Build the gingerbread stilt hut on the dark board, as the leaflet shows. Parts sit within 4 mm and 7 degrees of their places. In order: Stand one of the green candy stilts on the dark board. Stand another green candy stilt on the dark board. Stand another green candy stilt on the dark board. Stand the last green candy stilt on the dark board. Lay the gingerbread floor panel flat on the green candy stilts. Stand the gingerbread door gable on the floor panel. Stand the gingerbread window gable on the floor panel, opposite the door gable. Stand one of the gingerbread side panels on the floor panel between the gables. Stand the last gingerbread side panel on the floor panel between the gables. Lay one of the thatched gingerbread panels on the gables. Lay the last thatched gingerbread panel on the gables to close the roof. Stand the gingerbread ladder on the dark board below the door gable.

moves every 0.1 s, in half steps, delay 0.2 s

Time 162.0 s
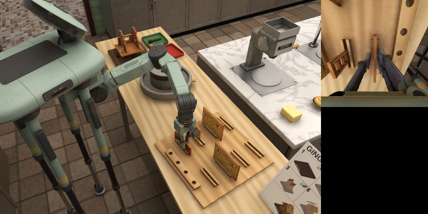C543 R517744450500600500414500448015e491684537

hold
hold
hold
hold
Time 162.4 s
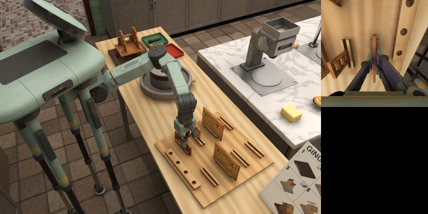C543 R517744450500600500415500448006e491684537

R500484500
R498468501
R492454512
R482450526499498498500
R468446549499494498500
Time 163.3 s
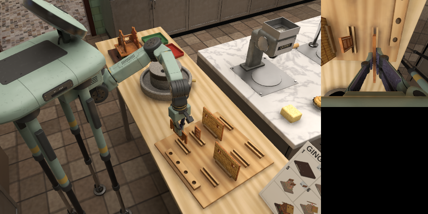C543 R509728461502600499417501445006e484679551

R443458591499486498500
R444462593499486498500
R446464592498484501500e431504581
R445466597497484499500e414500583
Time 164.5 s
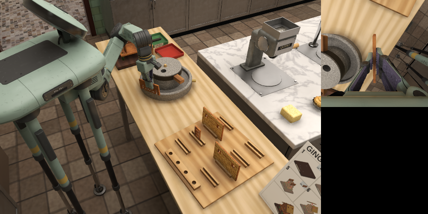C543 R477708517509599494439501421006e433681596

R455482604497478499500e352502500
R455482606499478498500e350498486
R458486602500478500500e359488469
R461486603500476500500e380498468
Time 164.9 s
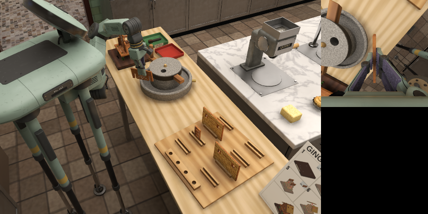C543 R467704539512599494453500412006e401681599

R462486605499474498500e397500463
R462488607499474498500e405492455
R464490606500476500500e422484455
R468490609501474502500e447496469
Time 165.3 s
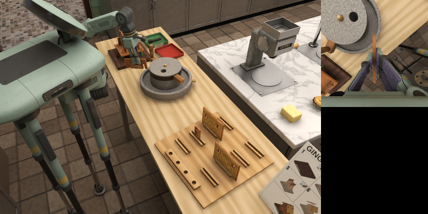C543 R458701560514599494469499405006e375681593

R470492610501474502500e464502480
R474494609501474502500e470484473
R475494611501472502500e479476474
R477494612501472502500e493484488
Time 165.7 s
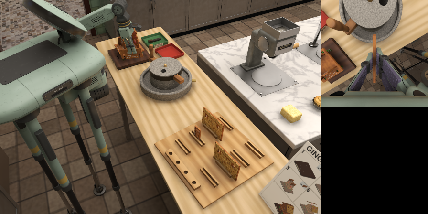C543 R451699583515599496486498401006e362680586

R481496615501472504500
R485496615502472506500
R488498612502472506500
R491498615501472508500
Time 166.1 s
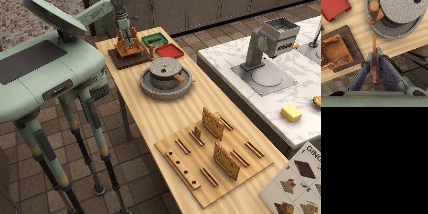C543 R446697606514599498506497400006e360677583

R497502613502472510500
R504504608502474510500
R509506600503476512500
R511514582501482513500
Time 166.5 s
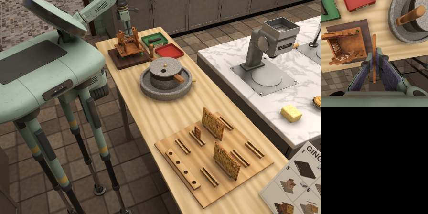C543 R443697629509600499526497403006e368674586

R513520561502486510500
R511526534502492506500
R508528514
R503518503
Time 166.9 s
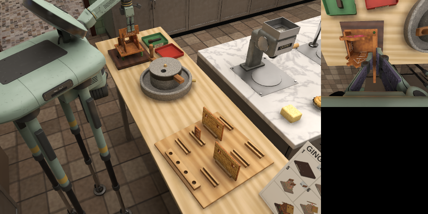C543 R444699646501600499539499408006e381673591

hold
R502500499
hold
hold
hold
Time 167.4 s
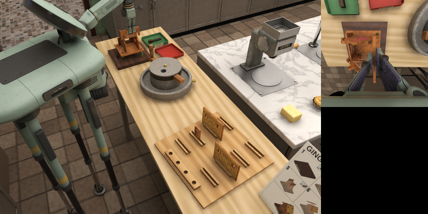C543 R445703648500600500540500408006e382675592

R499504498
R499508498499500503500
R498508501
R500510500
R500520500
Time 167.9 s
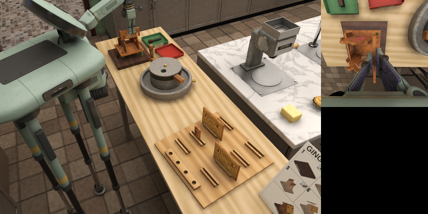C543 R445704648499600500540500408006e381675592

R500532500
R499536503
R499532503
R500526500
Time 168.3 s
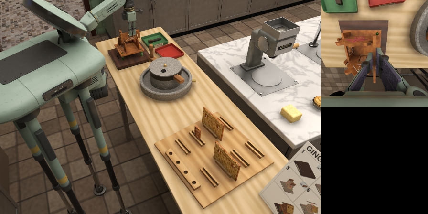C543 R445710648499600500540500408006e380678593

R500522500
R500520500
R500518500
R500520500
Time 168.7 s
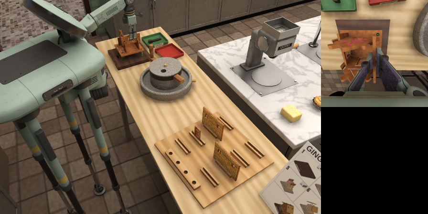C543 R445715648499600500540500408006e378680594

R499520498
R499520498
R500518500
R500520500
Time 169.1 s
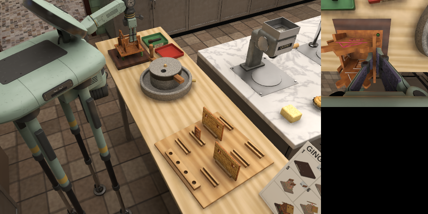C543 R445719648499600500540500408006e377682594

R500524500
R500526500
R502526499
R500522500
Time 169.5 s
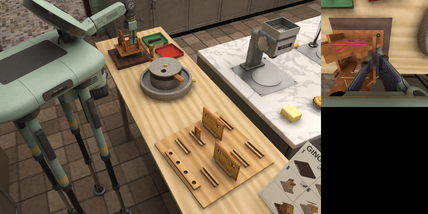C543 R445723648499600500540500408006e376684594

R500516500
R500508500
hold
hold
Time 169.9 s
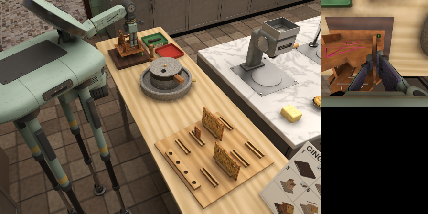C543 R445727648499600500540500408006e375686595

R500504500500502500527
hold
R500502500498500501500
hold
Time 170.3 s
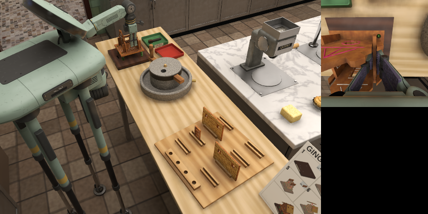C543 R445728648500600500539500408010e375686594

hold
hold
hold
hold
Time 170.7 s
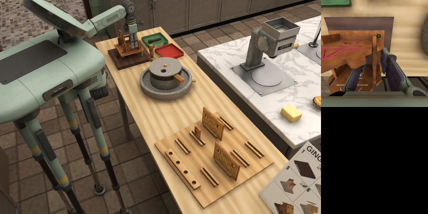C543 R445728648499600499540500408033e375686595

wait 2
R500484500
R500466500
R502446499
R503434497
R509420484501498497500
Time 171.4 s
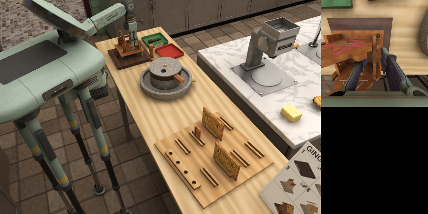C543 R445723648499600499540500408033e376685594

R514412469500494496500
R523416448500488496500
R535424430500484496500
R543440419499480496500
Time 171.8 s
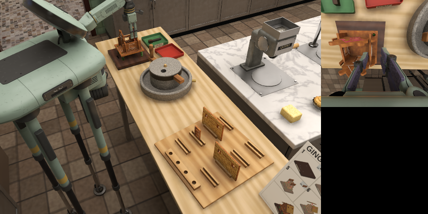C543 R447706643502600500542499409033e378677592

R548452415498478494500
R554462408498474494500
R555470405499474496500
R559478404499472496500e519488499
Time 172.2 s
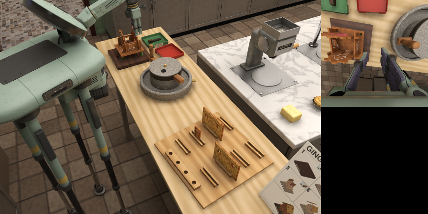C543 R456694626505600500555497417033e379669588

R562486405499472496500e524498506
R562492405497470497500e533504513
R562494405497470497500e540496510
R562498405497470499500e548500513
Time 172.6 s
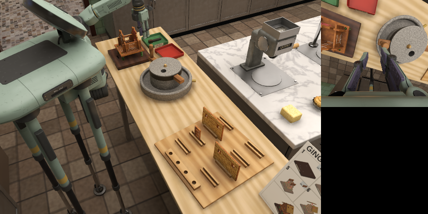C543 R470690604507600502573496431033e384665587

R562502407497470499500e558504516
R562504407497468499500e563502514
R562506407497468499500e568498508
R562508407497470499500e575498505
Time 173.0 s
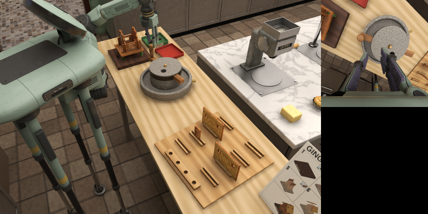C543 R482690587508600502584495447033e393664589

R564512406497470499500e584504506
R563514409498470501500e589510504
R564516406498468501500e593504496
R562516407497468499500e592504488
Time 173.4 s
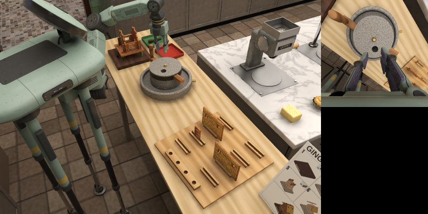C543 R495691567507600503594494467033e408664591

R561516409496470500500e592506483
R561518409496470500500e600516480
R564520406497470499500e595506469
R560522408498470501500e591508464
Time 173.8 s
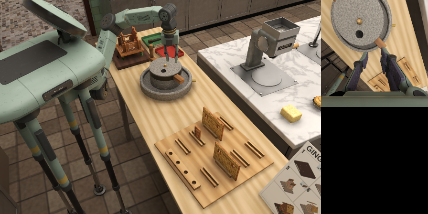C543 R510695546506600502599495491033e434666587

R560522408498472501500e591510458
R562524407496472500500e584506452
R560526408496472500500e572496444
R559524408497474499500e568494439
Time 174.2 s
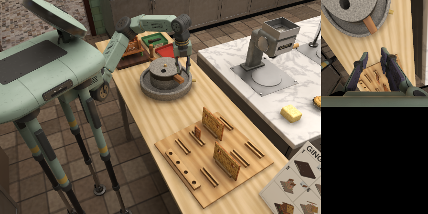C543 R521699529504600502599496509033e449667581

R559524408497474499500
R559526408498474501500
R557528409498476501500
R556528407498478501500
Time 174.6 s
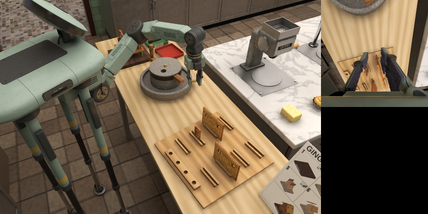C543 R534705509503600501596497529033e464666568

R554530408497478499500
R550530414498480501500
R546530420498482501500
R538528432498488501500
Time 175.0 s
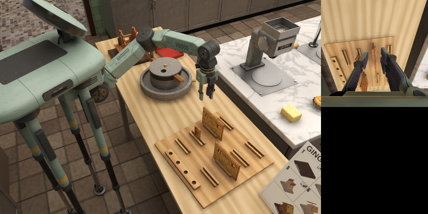C543 R545711490501600501590498544033e477668551

R529526448498492501500
R517526472
R506526489499498498500
R501516497
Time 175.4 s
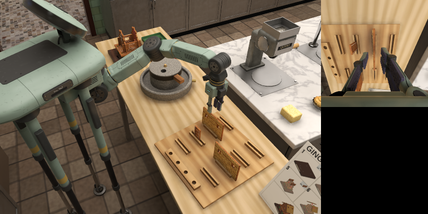C543 R552717476499600500586501551033e486672536

R500504500
hold
hold
hold
hold
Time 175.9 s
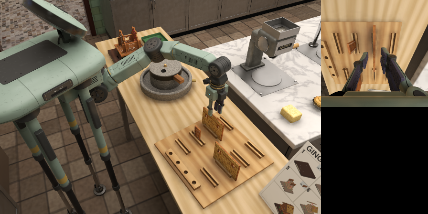C543 R553719476500600500586500552033e487673536

hold
R503500501
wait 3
R497514499
R497530499501500502500
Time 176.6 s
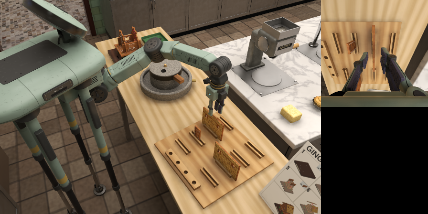C543 R553719476500600500586500552033e487673536

R497546499
R497552499
R498546501
R500532500e506520509
